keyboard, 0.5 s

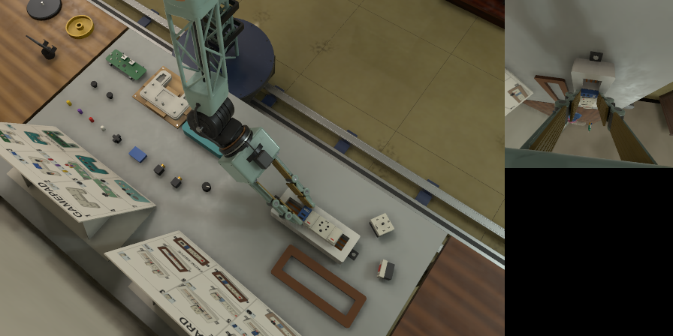R 88 1058 336, 62 62 -48, 61 0 80, 44. Base. Camera 1124, -3 92 39, 100 3 0

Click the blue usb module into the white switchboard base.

> z15
